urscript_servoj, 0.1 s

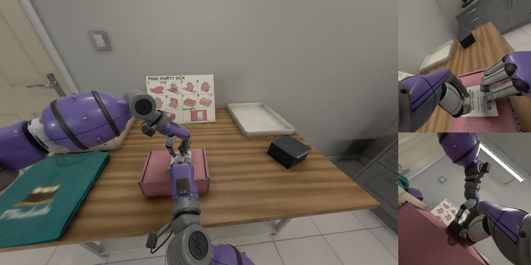R joints 33 8 -50 123 114 57 -127, 487 11 105, 83 -5 -56, 56 7 82, 0, tips 16 45 123, 21 54 125, 3 53 125, -12 46 120. L joints 114 31 -82 90 90 -64 -12, 549 18 115, -4 10 -99, -36 93 11, 16, tips 15 -31 124, 21 -62 125, 4 -63 125, -13 -63 121. Torso joints 368. Base. Camera 191 -11 463, 80 -11 -59, -13 -99 0
servoj([0.5712, 0.1431, -0.8699, 2.1555, 1.9947, 0.9895, -2.2200]) # right
rq_move(255) # right
set_thumb([0.016, 0.045, 0.123]) # right
set_index([0.021, 0.054, 0.125]) # right
set_middle([0.003, 0.053, 0.125]) # right
set_ring([-0.012, 0.046, 0.120]) # right
servoj([1.9950, 0.5442, -1.4368, 1.5709, 1.5791, -1.1186, -0.2026]) # left
rq_move(212) # left
set_thumb([0.015, -0.031, 0.124]) # left
set_index([0.021, -0.062, 0.125]) # left
set_middle([0.004, -0.063, 0.125]) # left
set_ring([-0.013, -0.063, 0.121]) # left
set_torso([0.368])
set_base([0.000, 0.000, 0.0000])

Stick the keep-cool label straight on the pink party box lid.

servoj([0.5710, 0.1431, -0.8688, 2.1539, 1.9944, 0.9896, -2.2170]) # right
set_thumb([0.021, 0.080, 0.102]) # right
set_index([0.019, 0.027, 0.110]) # right
set_middle([0.005, 0.037, 0.116]) # right
set_ring([-0.011, 0.042, 0.118]) # right
servoj([1.9905, 0.5445, -1.4377, 1.5706, 1.5760, -1.1150, -0.2040]) # left
rq_move(214) # left
